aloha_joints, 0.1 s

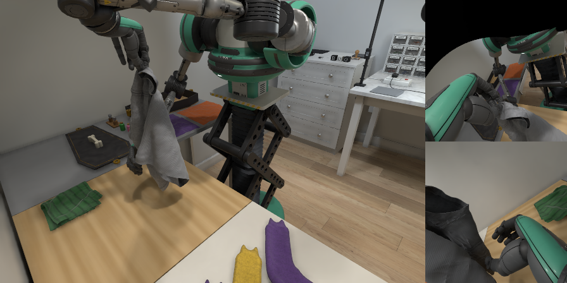R joints 12 32 -43 102 -29 -7 143, 488 10 900, 27 95 -18, 96 -27 0, 37, tips 15 21 124, 21 73 126, 4 73 125, -13 74 122, -27 76 110. L joints 110 16 -100 41 159 -115 -97, 480 73 1203, -24 -19 -95, 73 61 -31, 0, tips 16 -44 122, 21 -57 126, 4 -54 124, -12 -51 122, -28 -53 109. Torso joints 303. Base. Camera 772 616 1330, -59 -63 -50, -71 70 -5
[1.924, 0.281, -1.737, 0.724, 2.780, -2.016, -1.694, 0.00, 0.016, -0.044, 0.122, 0.021, -0.057, 0.126, 0.004, -0.054, 0.124, -0.012, -0.051, 0.122, -0.028, -0.053, 0.109, 0.211, 0.564, -0.757, 1.781, -0.515, -0.123, 2.492, 0.39, 0.015, 0.021, 0.124, 0.021, 0.073, 0.126, 0.004, 0.073, 0.125, -0.013, 0.074, 0.122, -0.027, 0.076, 0.110, 0.303, 0.000, 0.000, 0.000]

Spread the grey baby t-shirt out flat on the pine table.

[1.924, 0.281, -1.737, 0.723, 2.780, -2.016, -1.695, 0.00, 0.017, -0.055, 0.118, 0.020, -0.047, 0.122, 0.004, -0.053, 0.123, -0.012, -0.051, 0.122, -0.028, -0.053, 0.109, 0.217, 0.553, -0.764, 1.773, -0.516, -0.128, 2.487, 0.39, 0.015, 0.021, 0.125, 0.021, 0.073, 0.126, 0.004, 0.073, 0.124, -0.013, 0.074, 0.122, -0.027, 0.076, 0.110, 0.303, 0.000, 0.000, 0.000]
